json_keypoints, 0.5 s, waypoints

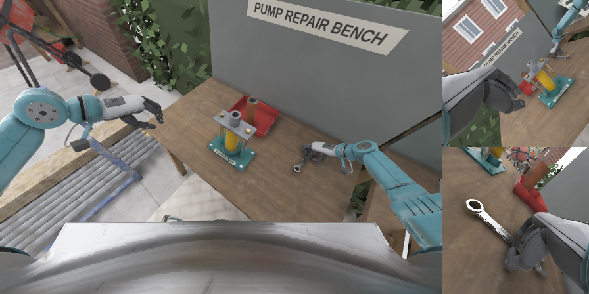R 462 -440 -2, 8 7 -99, 75 66 10, 19, tips 17 23 106, 17 71 107, 6 44 75. L 417 203 301, 22 -31 -93, -53 76 -38, 13, tips 15 -32 125, 21 -61 125, 4 -61 125. Base. Head 0 58. Camera 111 0 649, 53 0 -85, 0 -100 0
{"right": {"points": [452.2, -448.0, 117.1, 447.2, -452.9, -4.3, 476.3, -427.4, -0.3], "thumb": [16.8, 23.5, 106.2], "index": [17.0, 70.8, 107.3], "middle": [6.1, 43.8, 74.7]}, "left": {"points": [390.9, 240.1, 412.6, 408.1, 215.8, 295.2, 425.9, 190.6, 307.8], "thumb": [15.0, -32.4, 124.6], "index": [20.8, -60.8, 125.4], "middle": [4.1, -60.7, 125.2]}, "base": [0.0, 0.0, 0.000], "head": [-0.001, 1.014]}

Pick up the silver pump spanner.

{"right": {"points": [452.4, -447.2, 113.5, 450.2, -449.9, -7.4, 473.4, -429.5, -4.3], "thumb": [17.0, 28.6, 105.9], "index": [17.0, 65.8, 107.3], "middle": [6.1, 43.8, 74.8]}, "left": {"points": [391.5, 239.7, 412.4, 408.6, 215.5, 294.9, 426.5, 190.1, 307.5], "thumb": [15.0, -32.3, 124.6], "index": [20.7, -61.1, 125.5], "middle": [4.1, -60.9, 125.3]}}
